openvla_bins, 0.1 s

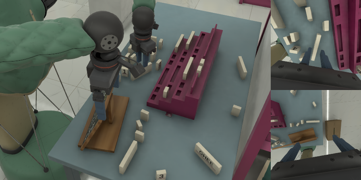R -70 22 788, -1 71 71, -24 68 -69, 110. L 28 -119 1259, 0 71 71, 63 55 -55, 30. Base. Camera 877, 0 -71 -70

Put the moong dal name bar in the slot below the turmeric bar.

128 128 128 128 128 128 255 127 130 130 128 128 128 70 128 128 128
